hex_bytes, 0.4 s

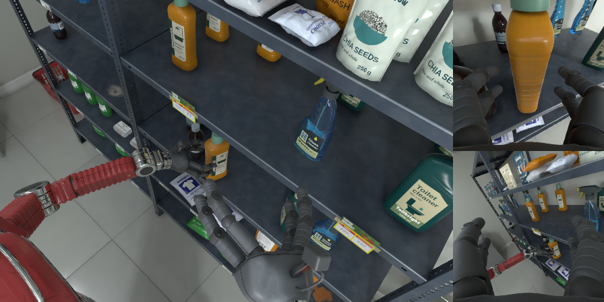R 61 423 224, -19 7 98, 92 35 15, 126, tips 18 -74 147, 18 74 147, -18 74 147, -18 -74 147. L -22 1011 702, 85 36 37, 40 0 -92, 88, tips 19 52 146, 18 -52 146, -18 -51 147, -18 52 147. Camera 1151, 4 81 59, 100 -5 0

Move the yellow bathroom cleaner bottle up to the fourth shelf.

8008008008008008000008008008008008008008008008008008008008678099B280080080051A8007EE8008008078008008158008007FB7FF
